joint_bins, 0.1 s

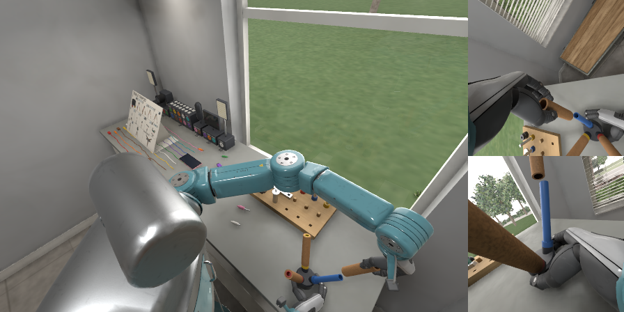R joints 56 14 -96 86 144 26 -10, 458 156 17, -3 93 -36, 100 3 0, 60, tips 15 9 124, 24 85 126, 7 83 125. L joints 108 13 -86 66 77 -98 45, 582 104 255, -36 22 -91, -93 -1 37, 20, tips 15 -28 124, 24 -62 125, 7 -63 125. Torso joints 276. Base. Camera 286 -167 863, -11 75 -65, 99 9 -6

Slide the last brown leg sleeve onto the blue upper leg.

128 128 128 128 128 128 128 119 128 130 127 128 127 127 128 127 127 127 125 127 125 127 127 129 12 128 128 128 128 128 128 128 128 128 128 128 128 128
